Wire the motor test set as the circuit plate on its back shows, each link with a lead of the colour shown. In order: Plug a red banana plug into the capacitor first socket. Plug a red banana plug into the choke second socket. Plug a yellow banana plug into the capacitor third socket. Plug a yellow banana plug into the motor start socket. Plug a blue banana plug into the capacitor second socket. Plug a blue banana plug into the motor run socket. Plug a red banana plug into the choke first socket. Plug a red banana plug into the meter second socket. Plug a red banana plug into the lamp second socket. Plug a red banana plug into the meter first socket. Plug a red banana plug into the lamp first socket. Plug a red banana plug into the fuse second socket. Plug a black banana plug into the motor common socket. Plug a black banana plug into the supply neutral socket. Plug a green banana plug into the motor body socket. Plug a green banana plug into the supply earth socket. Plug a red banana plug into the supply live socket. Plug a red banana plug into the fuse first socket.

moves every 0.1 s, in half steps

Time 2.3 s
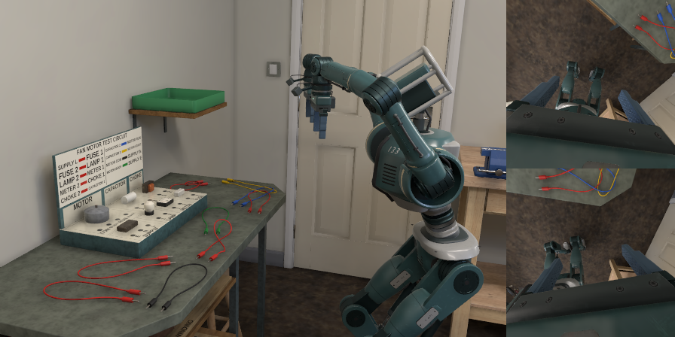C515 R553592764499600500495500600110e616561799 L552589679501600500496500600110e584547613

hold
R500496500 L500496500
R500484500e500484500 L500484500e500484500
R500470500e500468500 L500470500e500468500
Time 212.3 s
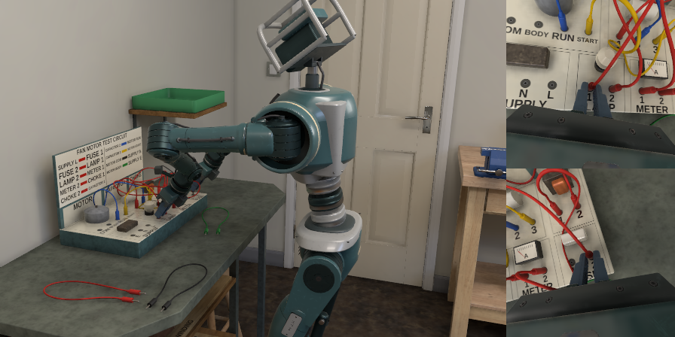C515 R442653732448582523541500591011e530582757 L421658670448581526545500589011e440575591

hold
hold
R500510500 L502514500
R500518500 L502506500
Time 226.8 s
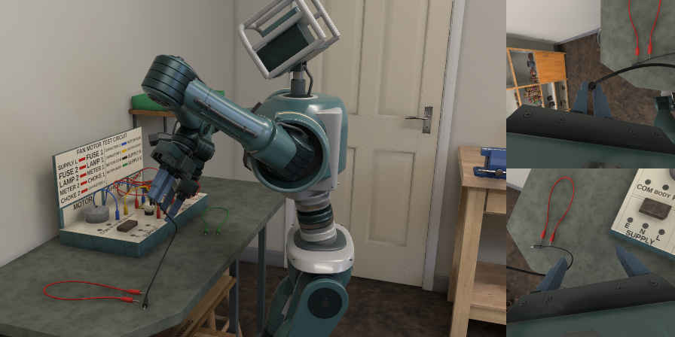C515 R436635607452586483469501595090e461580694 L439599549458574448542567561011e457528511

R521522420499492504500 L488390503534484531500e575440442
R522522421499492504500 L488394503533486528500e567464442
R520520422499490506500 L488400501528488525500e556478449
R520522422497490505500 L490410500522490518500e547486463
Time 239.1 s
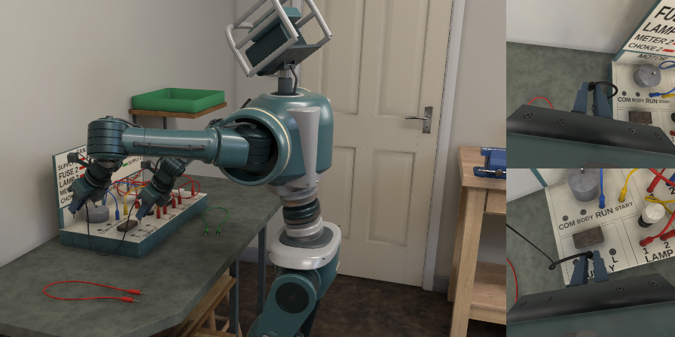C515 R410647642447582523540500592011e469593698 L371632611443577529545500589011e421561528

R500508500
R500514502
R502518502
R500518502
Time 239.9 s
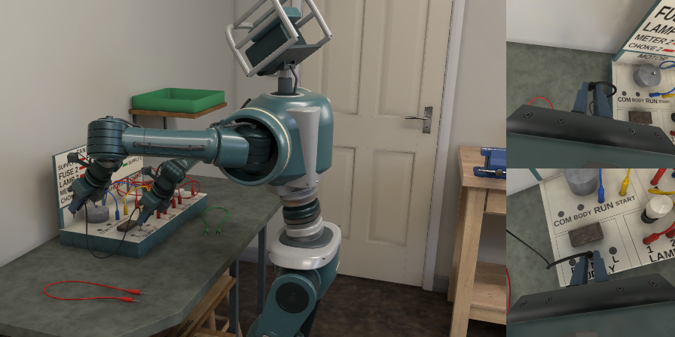C515 R411652642447582523540500591011e470595698 L371632611443577529545500589011e421561528

R500506500
R500506502
R500506502
R500506500
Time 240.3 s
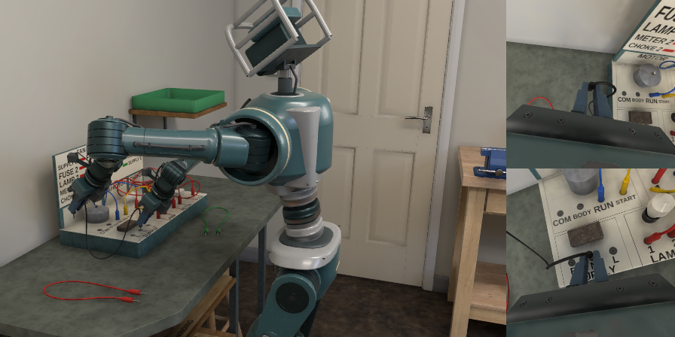C515 R411653643447582523540500592011e470596698 L371632611443577529545500589011e421561528

hold
hold
hold
R500510500
R500518500
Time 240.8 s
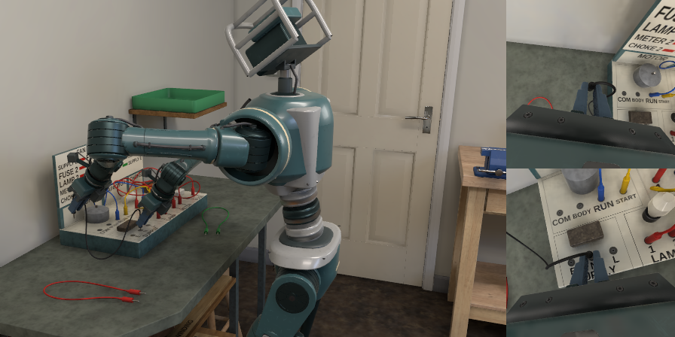C515 R411654643447582523540500591011e470596697 L371632611443577529545500589011e421561528

R500522500
R500522500
R500526500
R500530500e499504496
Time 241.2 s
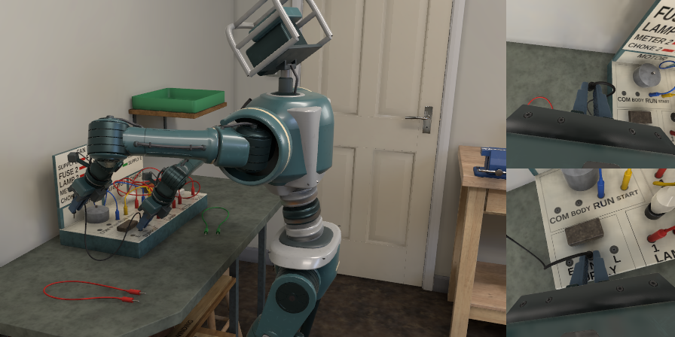C515 R411656642446581524541500591011e471598697 L371632611442577529545500589011e421561528

R500524500e499502496
R500524500499500496500
hold
hold
R500516500
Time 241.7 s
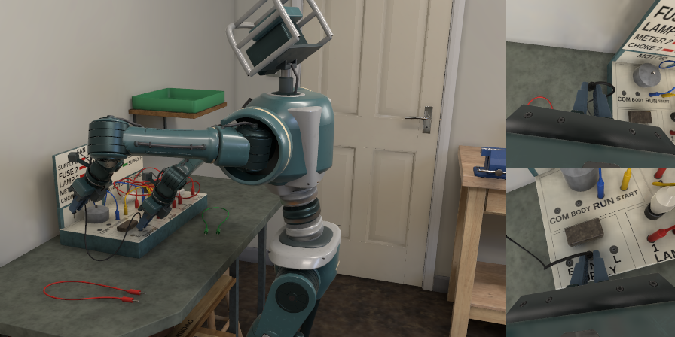C515 R411656642446581524541500591011e470597696 L371632611442576529545500589011e421561528

R500506500
R500500500 L498500500
R500496500
hold
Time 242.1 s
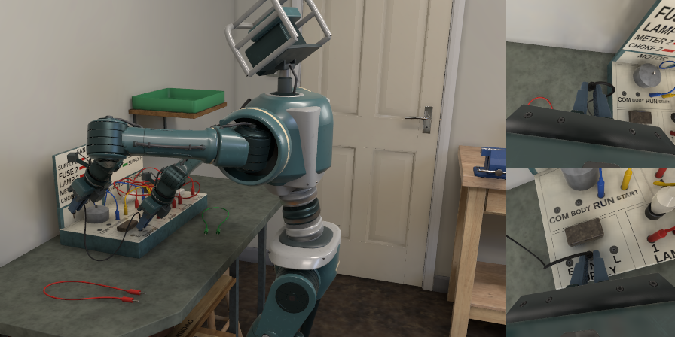C515 R410656643447582523540500591011e470597697 L371632611443577529545500589011e421561528

hold
R500496500500500500515
hold
hold
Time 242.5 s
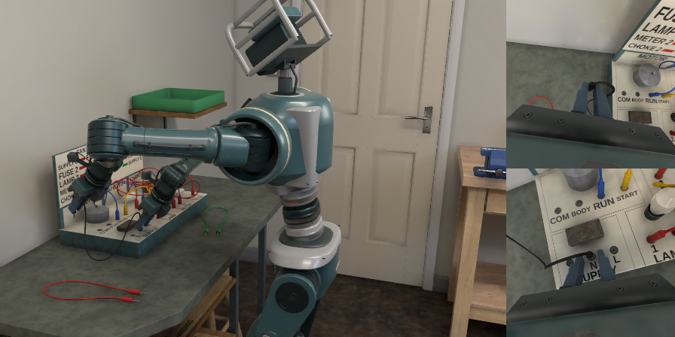C515 R410656643447582523540500591026e470597697 L371632611443577529545500589011e421561528

R500500500
R500498500
R503490497
R511480495
R520464496
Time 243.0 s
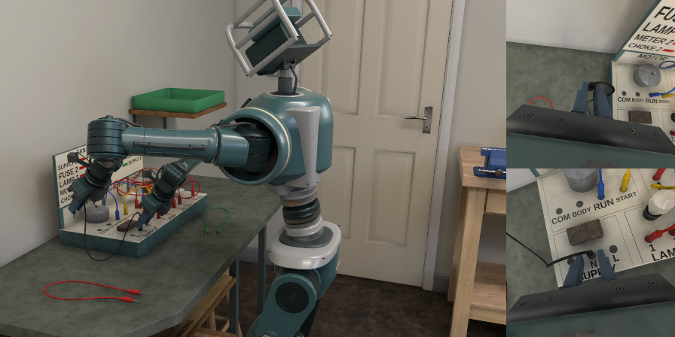C515 R411653642447582523540500591026e470596697 L371632611443577529545500589011e421561528

R524448499500500498500
R530440514499498496500e506466529
R532436534497494497500 L500500502
R531438559497492495500 L503502512
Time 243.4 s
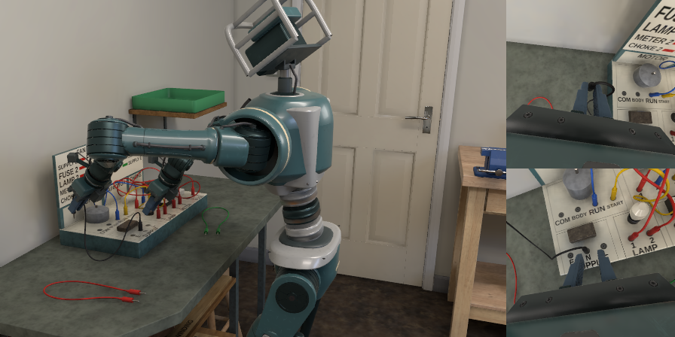C515 R417641645448583522538500592026e472590704 L371632611443577529545500589011e421561528

R531442577496490491500 L507504523
R532444591498488490500 L514508544
R534446597498486490500e585450579 L520510563
R532450599498486490500 L526512580
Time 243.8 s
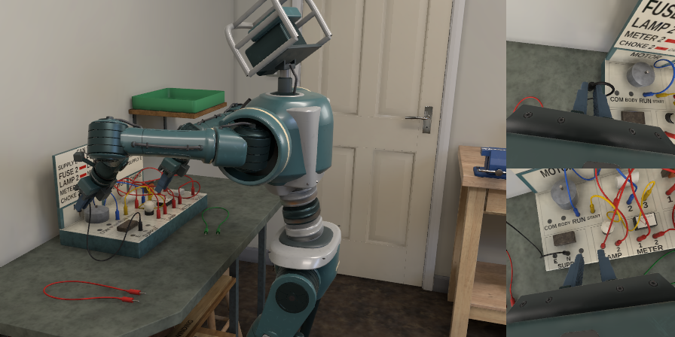C515 R425629663452586516530500595026e487581720 L373634620443577529545500589011e419563536

R532456599496486491500 L527514584e491508580
R532462597496488491500 L524518583
R529466592498488490500 L520524573
R521476569498490492500 L512534555
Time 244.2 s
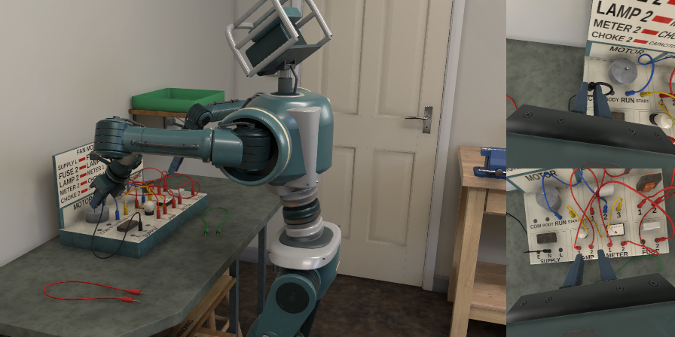C515 R431621683457590509521500598026e508574731 L379638636443577529545500589011e418566552

R514486544499494496500 L502542536
R507494521 L496546519
L497540507
L498526500
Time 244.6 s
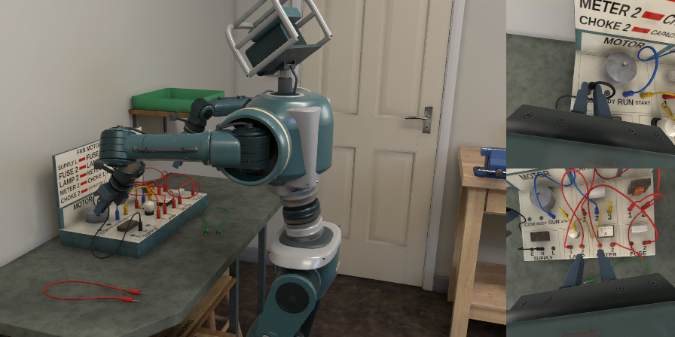C515 R433619689458590507518500598026e514573733 L379646642443577529545500589011e419573558

L498514500
L500506500
R500500500 L500502500e500492502
Le500494500
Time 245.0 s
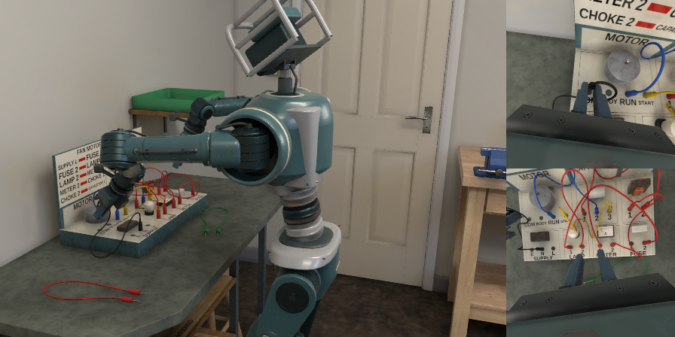C515 R433619689458590508518500598026e514573733 L379649642443577529545500589011e419574558

hold
hold
hold
L502508502
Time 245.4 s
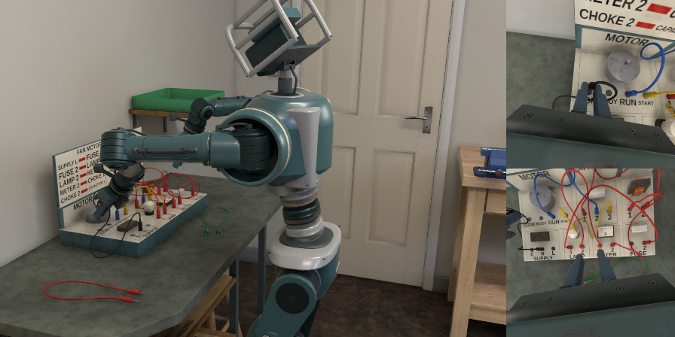C515 R433619689458590508518500598026e514573733 L379648642443577529545500589011e419574558

L502516502500500498500
L502522502
L502520502
L502516502
